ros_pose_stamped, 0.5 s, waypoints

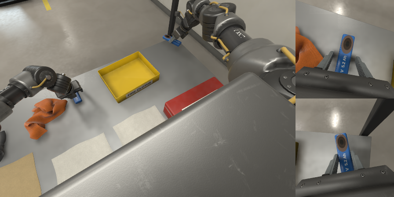R 689 -580 75, 45 14 -88, 31 -95 0, 38. L 660 117 17, 40 1 -91, 4 -100 0, 67. Base. Head -31 61. Camera 107 -34 671, 41 -25 -88, -52 -86 0
right_pose: {position: {x: 0.6888, y: -0.5802, z: 0.0751}, orientation: {x: -0.959, y: -0.151, z: -0.238, w: 0.035}}
right_gripper: {position: 0.0377}
left_pose: {position: {x: 0.6604, y: 0.1169, z: 0.0175}, orientation: {x: -0.978, y: -0.017, z: -0.206, w: 0.004}}
left_gripper: {position: 0.0671}
base: {forward: 0.0000, left: 0.0000, turn_left: 0.000}
head: {pan: -0.543, tilt: 1.065}

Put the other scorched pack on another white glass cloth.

right_pose: {position: {x: 0.6886, y: -0.5802, z: 0.0759}, orientation: {x: -0.959, y: -0.151, z: -0.239, w: 0.035}}
right_gripper: {position: 0.0328}
left_pose: {position: {x: 0.6605, y: 0.1179, z: 0.0169}, orientation: {x: -0.978, y: -0.017, z: -0.207, w: 0.004}}
left_gripper: {position: 0.0621}
